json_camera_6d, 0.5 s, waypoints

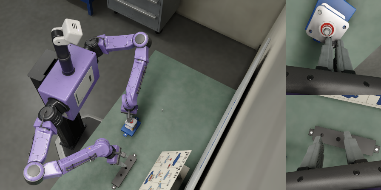R -105 367 1672, 49 49 72, -13 86 -49, 41. L -83 130 1847, -4 49 87, -98 -17 5, 9. Base. Camera 1775, 4 -49 -87
{"right": {"position": [-0.105, 0.367, 1.672], "rotation": [0.859, -0.147, -0.491, -0.133, 0.861, -0.491], "gripper": 0.041}, "left": {"position": [-0.083, 0.130, 1.847], "rotation": [-0.174, 0.855, -0.489, -0.984, -0.172, 0.050], "gripper": 0.009}, "base": [0.000, 0.000, 0.000]}

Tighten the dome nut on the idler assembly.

{"right": {"position": [-0.105, 0.367, 1.672], "rotation": [0.859, -0.147, -0.491, -0.133, 0.861, -0.491], "gripper": 0.041}, "left": {"position": [-0.083, 0.129, 1.845], "rotation": [-0.978, 0.159, -0.132, -0.203, -0.858, 0.471], "gripper": 0.000}, "base": [0.000, 0.000, 0.000]}
